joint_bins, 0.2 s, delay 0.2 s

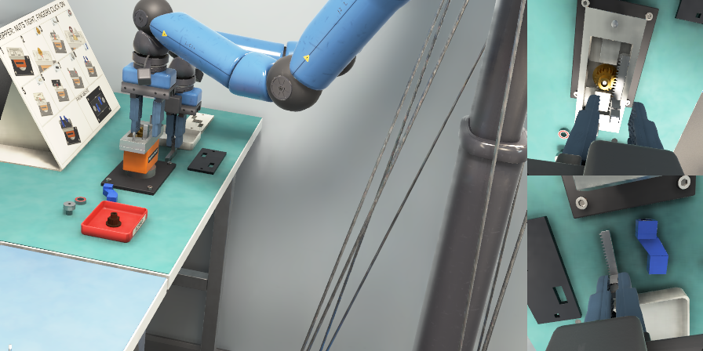R joints -8 16 78 0 -94 -81, 529 -150 892, 0 0 -100, 100 0 0, 8. L joints -22 25 81 0 -105 -68, 544 26 979, 0 0 -100, -100 1 0, 32. Torso joints 805. Base. Camera 120 1462 1541, 11 -91 -39, -98 -17 12

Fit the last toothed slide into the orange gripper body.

128 128 141 128 115 128 0 132 131 135 128 118 129 87 128 128 128 128
